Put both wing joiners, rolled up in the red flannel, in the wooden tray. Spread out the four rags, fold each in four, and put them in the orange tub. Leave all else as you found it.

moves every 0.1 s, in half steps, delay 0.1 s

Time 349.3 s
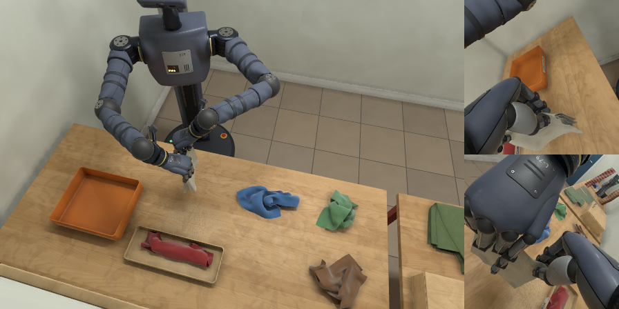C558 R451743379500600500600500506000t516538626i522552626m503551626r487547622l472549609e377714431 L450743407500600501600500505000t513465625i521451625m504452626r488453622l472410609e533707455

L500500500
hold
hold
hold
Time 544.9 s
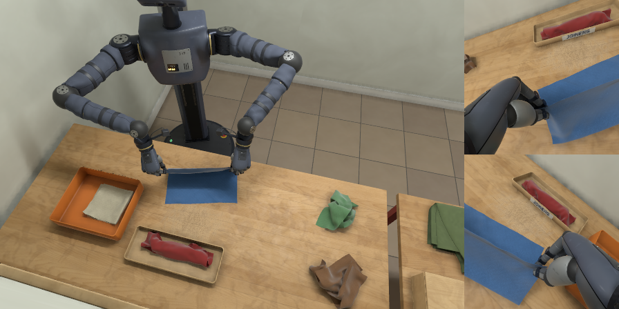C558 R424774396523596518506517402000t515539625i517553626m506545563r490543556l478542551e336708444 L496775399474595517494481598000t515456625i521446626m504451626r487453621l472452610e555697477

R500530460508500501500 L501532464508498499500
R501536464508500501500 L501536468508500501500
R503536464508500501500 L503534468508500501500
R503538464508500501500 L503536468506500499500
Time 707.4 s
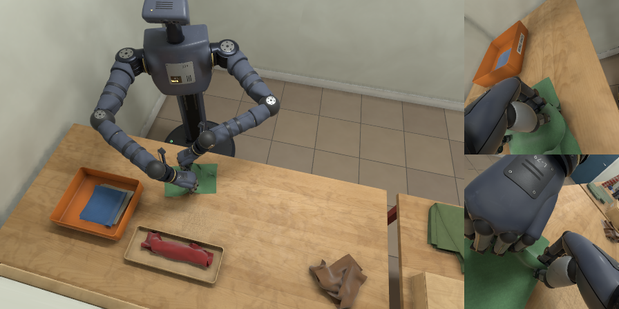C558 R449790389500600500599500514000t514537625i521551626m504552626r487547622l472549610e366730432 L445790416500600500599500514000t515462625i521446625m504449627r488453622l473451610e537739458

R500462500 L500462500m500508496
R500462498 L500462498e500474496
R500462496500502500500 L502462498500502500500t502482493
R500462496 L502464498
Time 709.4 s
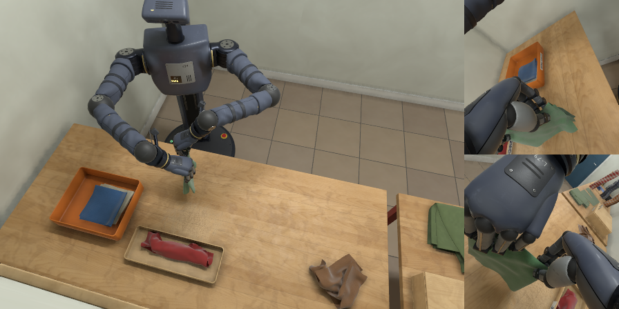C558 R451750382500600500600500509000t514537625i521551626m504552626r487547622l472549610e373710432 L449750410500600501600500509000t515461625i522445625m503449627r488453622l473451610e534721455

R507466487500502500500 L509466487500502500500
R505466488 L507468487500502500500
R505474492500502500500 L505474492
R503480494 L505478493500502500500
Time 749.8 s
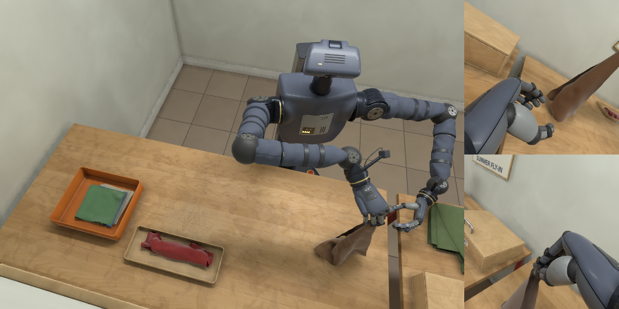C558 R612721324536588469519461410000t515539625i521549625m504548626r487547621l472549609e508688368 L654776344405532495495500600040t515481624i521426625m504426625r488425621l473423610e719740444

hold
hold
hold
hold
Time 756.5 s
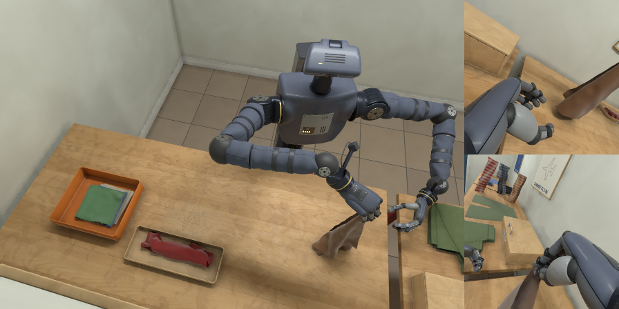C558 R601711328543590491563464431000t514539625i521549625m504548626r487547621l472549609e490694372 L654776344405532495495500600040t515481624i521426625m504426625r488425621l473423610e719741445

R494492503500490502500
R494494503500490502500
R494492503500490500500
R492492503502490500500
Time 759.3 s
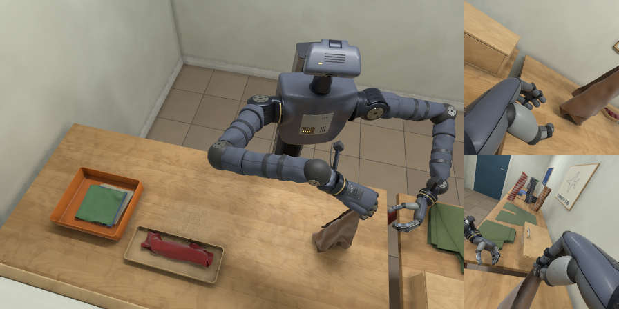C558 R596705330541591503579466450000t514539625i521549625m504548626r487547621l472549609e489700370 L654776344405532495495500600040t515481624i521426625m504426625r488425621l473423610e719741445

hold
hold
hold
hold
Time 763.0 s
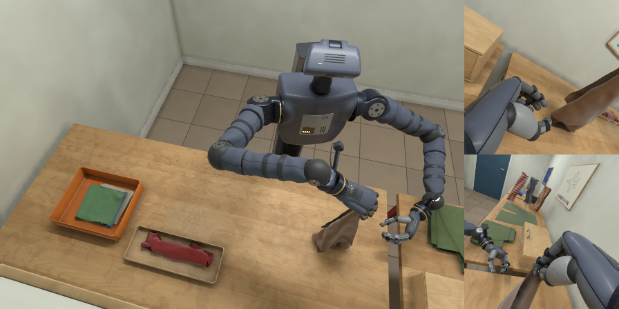C558 R596705330541591503579466450000t514539625i521549625m504548626r487547621l472549609e489700370 L641776332404528504504499600020t515470623i521435625m504434625r488433621l472430610e712758430

L476500476498506502500
L480500478500504500500
L482500483500504500500
L487498489
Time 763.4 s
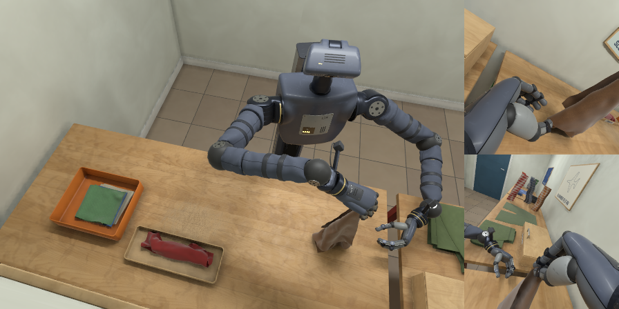C558 R596705330541591503579466450000t514539625i521549625m504548626r487547621l472549609e489700370 L635776327404527508508500600026t515473624i521432625m504432625r488433621l472430610e708762423

L493500495
hold
hold
hold
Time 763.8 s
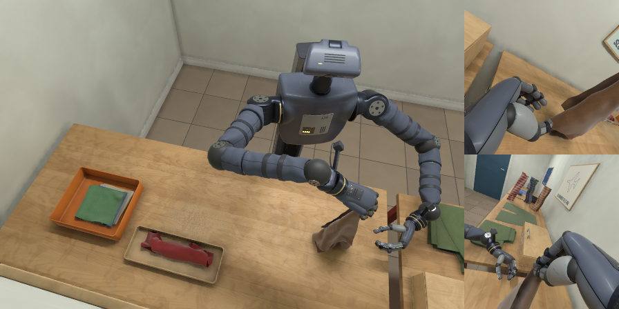C558 R596705330541591503579466450000t514539625i521549625m504548626r487547621l472549609e489700370 L633776325404527509509500600026t515473624i521432625m504432625r488433621l472430610e707763421

hold
L496498498500502500500
L492500495500506502500
L485500491502508502500
L483500487502510502500
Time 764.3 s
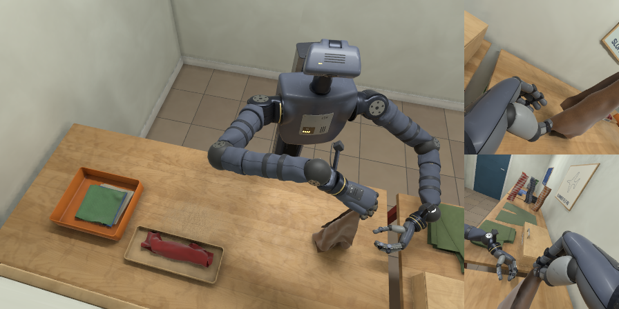C558 R596705330541591503579466450000t514539625i521549625m504548626r487547621l472549609e489700370 L632776325404526512512500599026t515473624i521432625m504432625r488433621l472430610e706764420

L483500487500510500500
L483502487500510500500
L481500486500510502500
L479500486500512502500
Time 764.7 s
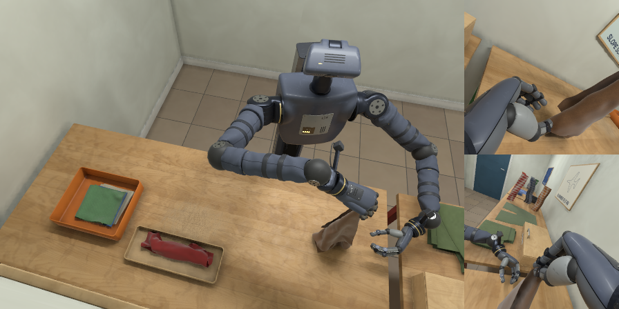C558 R596705330541591503579466450000t514539625i521549625m504548626r487547621l472549609e489700370 L628776322405525519520500598026t515473624i521432625m504432625r488433621l472430610e702766414

L481500488500512500500
L481500488500510500500
L481500488500510502500
L481500488500510502500
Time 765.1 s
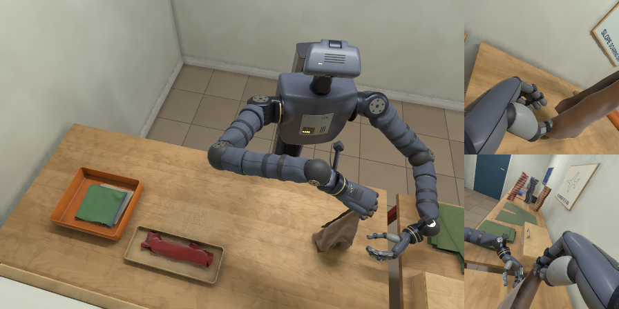C558 R596705330541591503579466450000t514539625i521549625m504548626r487547621l472549609e489700370 L624776320407524527528500596026t515473624i521432625m504432625r488433621l472430610e697767407

L481500486500510502500
L481500486500512500500
L479502488500512500500e477494468
L481500488500510502500
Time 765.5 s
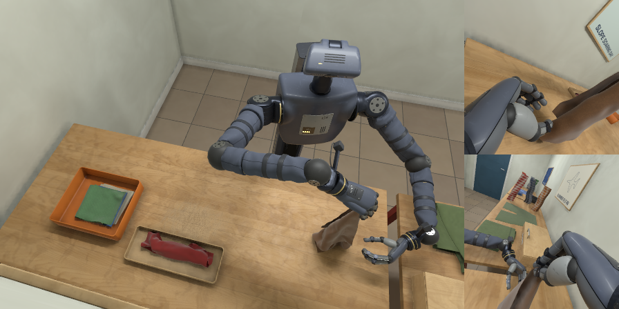C558 R596705330541591503579466450000t514539625i521549625m504548626r487547621l472549609e489700370 L620776317409523535536500593026t515473624i521432625m504432625r488433621l472430610e692768401

L481500488500510502500
L481500488502512502500
L481500488500510500500
L483500489500508500500
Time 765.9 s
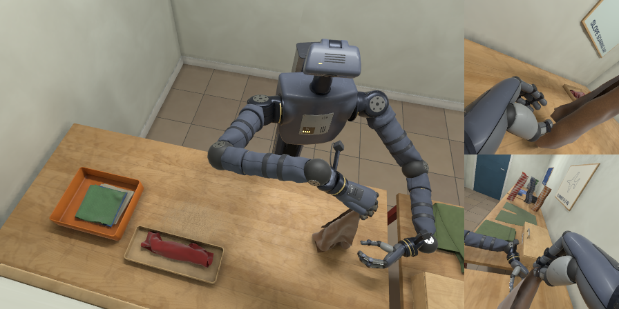C558 R596705330541591503579466450000t514539625i521549625m504548626r487547621l472549609e489700370 L616776315412522543544500590026t515473624i521432625m504432625r488433621l472430610e686767394

L487500493500506500500
L492500495500504500500
L496500498500502500500
hold
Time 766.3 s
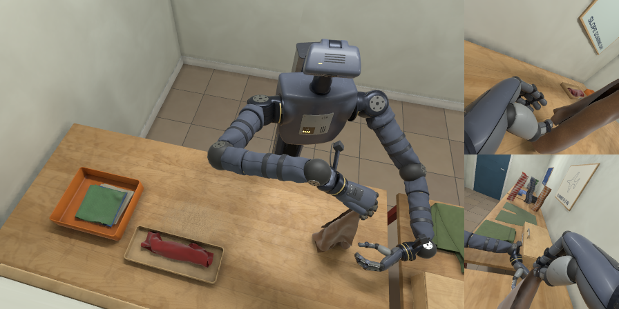C558 R596705330541591503579466450000t514539625i521549625m504548626r487547621l472549609e489700370 L614776313414522546547500588026t515473624i521432625m504432625r488433621l472430610e682767390

L500500500
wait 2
R500498500500498500500 L502498502
R500496500500496500500 L504496504500498500500
R500494502500494500500 L508494503500496500500
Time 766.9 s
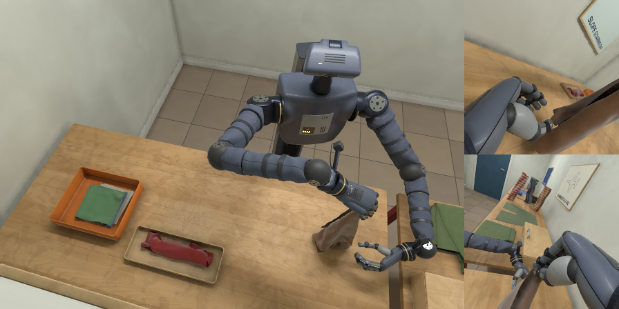C558 R596705330541591503580466450000t514539625i521549625m504548626r487547621l472549609e489700370 L614776313414522546547500588026t515473624i521432625m504432625r488433621l472430610e682767390

R500492502500494502500 L508492505500496502500
R500490500500494502500 L508492505500494502500
R500490500500492500500 L508492505500494500500
R498490500500492500500 L510492505500496500500
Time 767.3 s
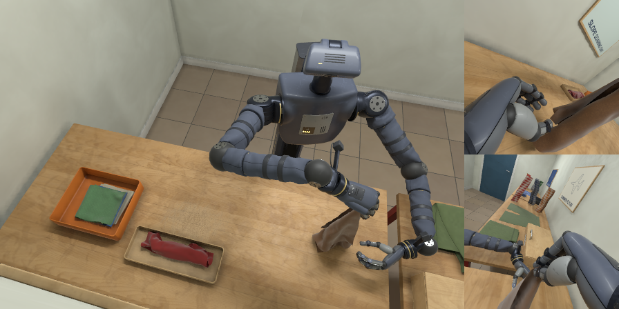C558 R596703330540591505582466453000t514539625i521549625m504548626r487547621l472549609e490700369 L615774314412521543544500590026t515473624i521432625m504432625r488433621l472430610e685767392

R498490500500492500500 L510492505500496502500
R500490500500492502500 L508492505500494502500
R500492502500492502500 L508490505500494500500
R500490502500492500500 L510492505500494500500
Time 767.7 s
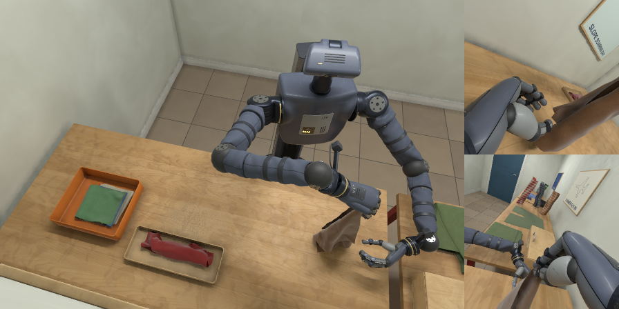C558 R596702330540592508585467459000t514539625i521549625m504548626r487547621l472549609e492701368 L617773315411520540541500591026t515473624i521432625m504432625r488433621l472430610e688767395

R500490502502492500500 L508492505
R500490500502494500500 L508492505500496502500
R500492500500494502500 L510490503500494502500
R500492500500492502500 L510492505500494500500
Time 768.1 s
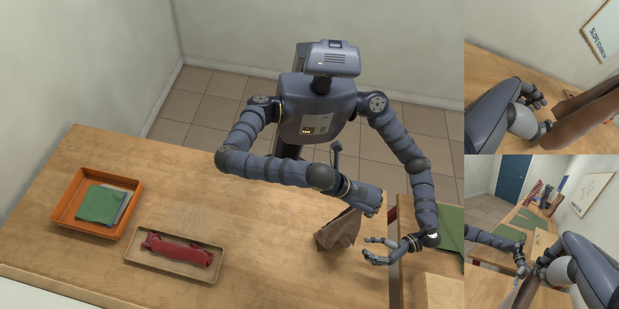C558 R596699330539591510587467463000t514539625i521549625m504548626r487547621l472549609e494701367 L619771316409520537538500593026t515473624i521432625m504432625r488433621l472430610e690767398

R500490502500492500500 L509492507500494500500
R498490500500492500500 L508492505
R498490500500492502500 L508492505500496502500
R500490500500492500500 L508490505500494502500
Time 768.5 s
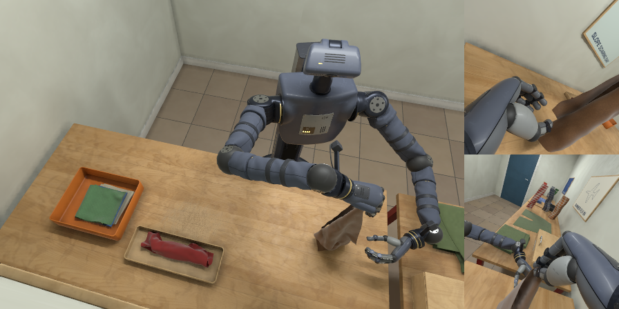C558 R595698330538592513589468468000t514539625i521549625m504548626r487547621l472549609e496700366 L621769317408520533534500594026t515473624i521432625m504432625r488433621l472430610e693767401

R500490500500492500500 L510492505500494500500
R500490500500494502500 L510490505500494500500
R500490500500494502500 L508492505e515490511
R500490502500492500500 L508492505500496502500
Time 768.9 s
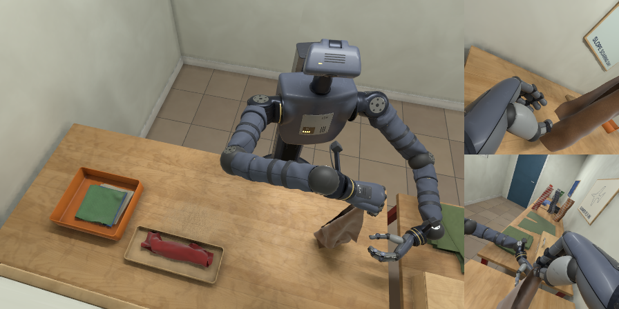C558 R595696330536592515591469473000t514539625i521549625m504548627r487547621l472549609e499700365 L623767318406519529530500596026t515473624i521432625m504432625r488433621l472430610e696766404

R498492502500492500500 L508490505500494502500
R498492500500492500500e510490499 L508492505502494500500
R500490500500492502500 L508492505500496500500
R500490502500492502500 L510492505500496500500
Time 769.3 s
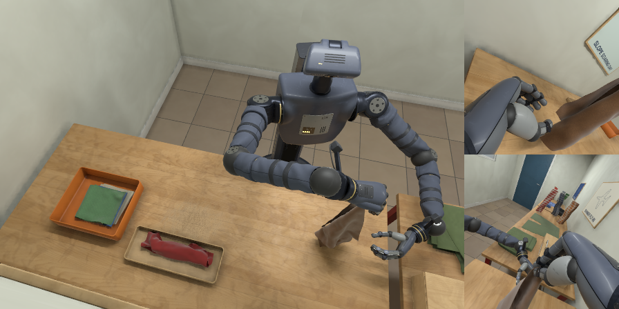C558 R595694330535592517593469478000t514539625i521549625m504548627r487547621l472549609e501699365 L625766319405518525526500597026t515473624i521432625m504432625r488433621l472430610e699765406

R500490500500492500500 L510492505500494502500
R500490500500492500500 L508492505500494502500
R498490502502494500500 L508492505500494500500
R498490500500494500500 L508490505500494500500
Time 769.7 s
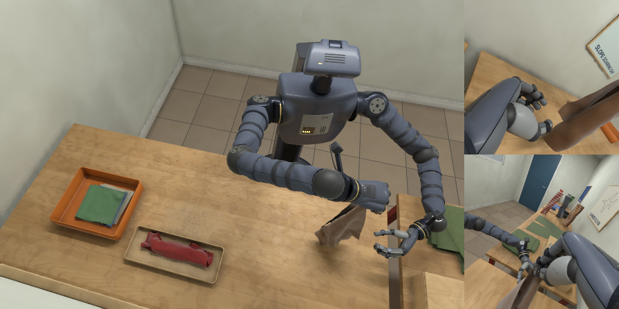C558 R595692331533592519594470484000t514539625i521549625m504548627r487547621l472549609e505698365 L627764320404518522522500597026t515473624i521432625m504432625r488433621l472430610e701764409

R500490500500492502500 L508492505
R500490500500492502500 L508492505500496502500
R500492502500492500500 L510492505500494502500
R500492502500494500500 L508492505500494500500
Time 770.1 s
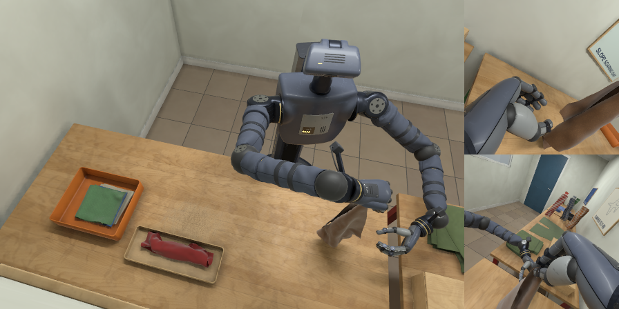C558 R595690331532592521595470489000t514539625i521549625m504548627r487547621l472549609e508696364 L629762320403517518519500598026t515473624i521432625m504432625r488433621l472430610e703763412

R500492500500494502500 L507492505500496500500
R500494500 L504494504
R500496500500496500500 L504496502500498500500
hold
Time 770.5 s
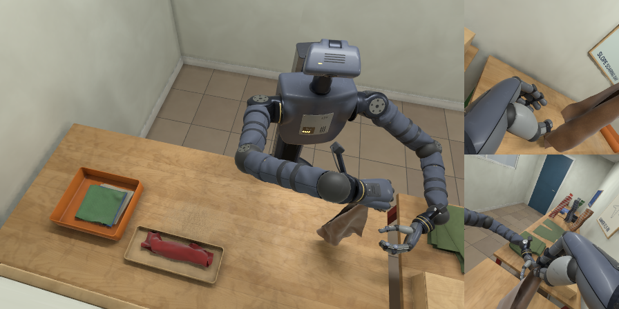C558 R595688331530593523595471493000t514539625i521549625m504548627r487547621l472549609e511695364 L631761321403517515515500599026t515473624i521432625m504432625r488433621l472430610e704762414

hold
hold
hold
hold
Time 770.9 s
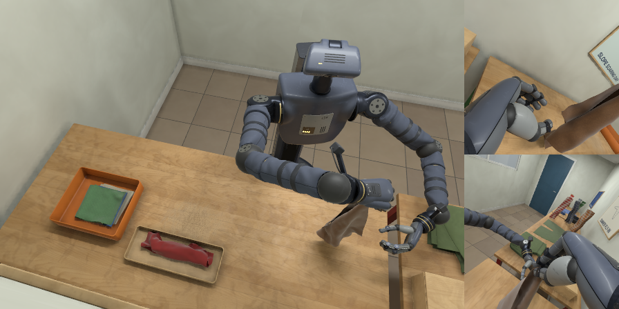C558 R595688331530593523595471494000t514539625i521549625m504548627r487547621l472549609e511695364 L631760321403517514515500599026t515473624i521432625m504432625r488433621l472430610e705762414

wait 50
L496500498500502500500
L494500497500506500500
L490498495500508500500
L487498493500508500500
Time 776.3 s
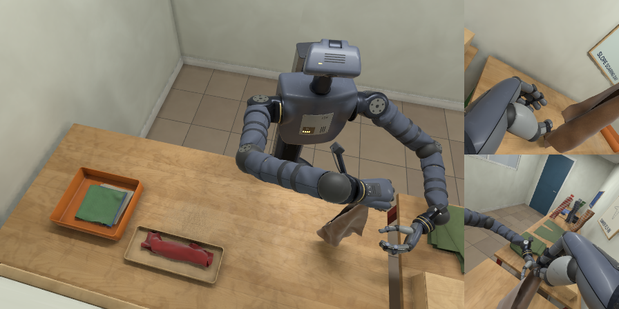C558 R595688331530593523595471494000t514539625i521549625m504548627r487547621l472549609e511695364 L630760321403517516517500599026t515473624i521432625m504432625r488433621l472430610e704762413

L487498491500510500500
L487498491500510500500
L487496491500510500500
L485498493500510500500
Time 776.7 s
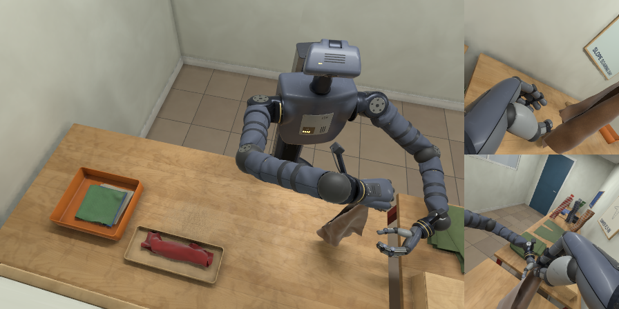C558 R595688331530593523595471494000t514539625i521549625m504548627r487547621l472549609e511695364 L628760319404517523524500597026t515473624i521432625m504432625r488433621l472430610e701763408

L485498491500510500500
L485500491500512500500
L487498491500510500500
L487498491500510500500
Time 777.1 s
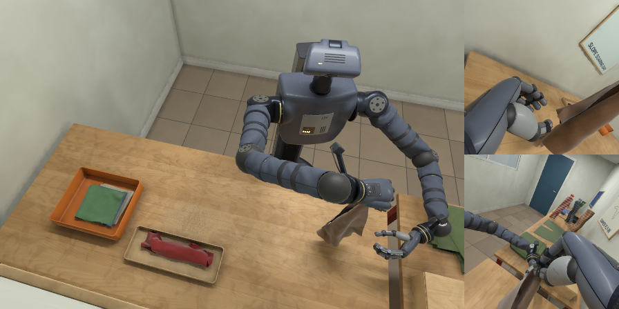C558 R595688331530593523595471494000t514539625i521549625m504548627r487547621l472549609e511695364 L625760318406517531532500595026t515473624i521432625m504432625r488433621l472430610e697763402

L487498491500510500500
L485498493500510500500
L485498493500510500500
L485498491500510500500
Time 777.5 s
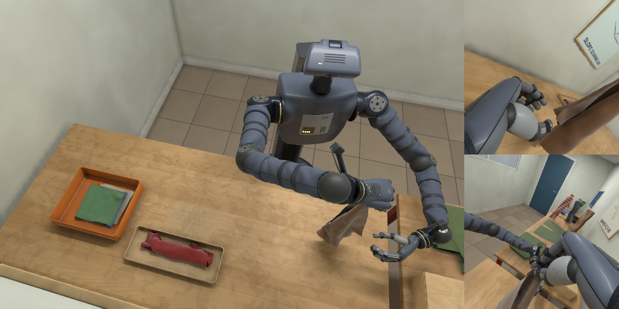C558 R595688331530593523595471494000t514539625i521549625m504548627r487547621l472549609e511695364 L622759316409517538539500592026t515473624i521432625m504432625r488433621l472430610e693763397

L485498491500510500500
L487498491500510500500
L487498491500510500500
L485498491500512500500
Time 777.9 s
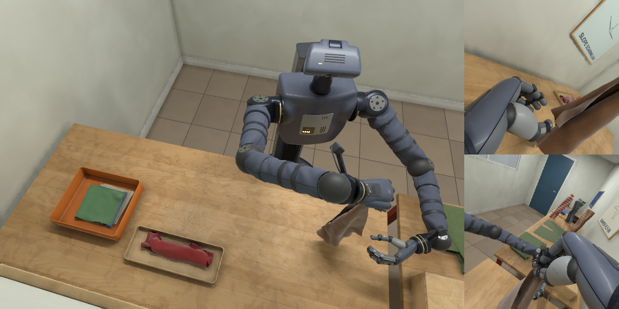C558 R595688331530593523595471494000t514539625i521549625m504548627r487547621l472549609e511695364 L619759315412516545545500589026t515473624i521432625m504432625r488433621l472430610e688762392

L487500493500510498500
L489498493500508498500
L492498495500506500500
L494498497500504500500
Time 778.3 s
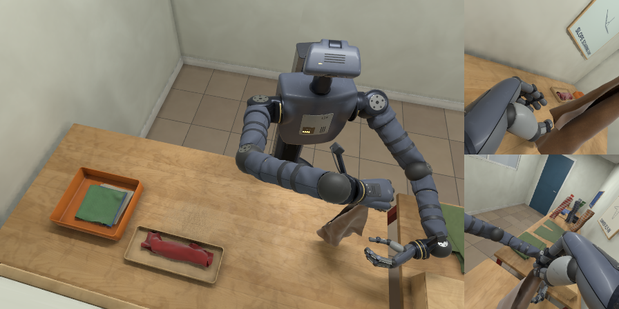C558 R595688331530593523595471494000t514539625i521549625m504548627r487547621l472549609e511695364 L617759313416517551552500585026t515473624i521432625m504432625r488433621l472430610e683760387

L496500498500502500500
hold
hold
hold
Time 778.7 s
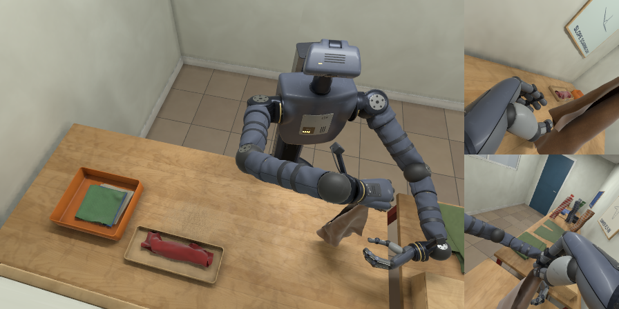C558 R595688331530593523595471494000t514539625i521549625m504548627r487547621l472549609e511695364 L616759313417517553554500584026t515473624i521432625m504432625r488433621l472430610e682760385

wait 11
L498500504
L497500508500502500500
L495500512502504502500
L493500515502504502500
